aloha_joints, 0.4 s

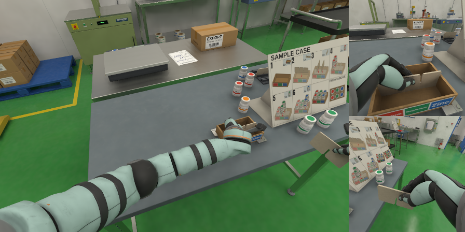R joints 48 69 -42 125 62 -105 163, 539 -272 172, 49 31 -82, 54 -84 0, 0, tips 13 34 104, 18 42 105, 3 45 105. L joints 57 5 -45 64 8 -77 146, 660 -34 48, 53 -46 -71, -68 -73 -4, 0, tips 14 -34 104, 18 -43 106, 4 -45 105. Torso joints 223. Base. Head 20 36. Camera 154 28 571, 66 28 -69, 34 -94 -5
[1.002, 0.087, -0.778, 1.111, 0.145, -1.337, 2.548, 0.00, 0.014, -0.034, 0.104, 0.018, -0.043, 0.106, 0.004, -0.045, 0.105, 0.846, 1.196, -0.725, 2.181, 1.075, -1.833, 2.838, 0.00, 0.013, 0.034, 0.104, 0.018, 0.042, 0.105, 0.003, 0.045, 0.105, 0.223, 0.000, 0.000, 0.000, 0.350, 0.627]

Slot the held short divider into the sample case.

[1.004, 0.086, -0.779, 1.104, 0.144, -1.332, 2.548, 0.03, 0.014, -0.031, 0.104, 0.018, -0.046, 0.106, 0.005, -0.047, 0.105, 0.847, 1.196, -0.724, 2.180, 1.076, -1.833, 2.837, 0.00, 0.018, 0.063, 0.088, 0.015, 0.018, 0.091, 0.004, 0.038, 0.102, 0.223, 0.000, 0.000, 0.000, 0.350, 0.627]
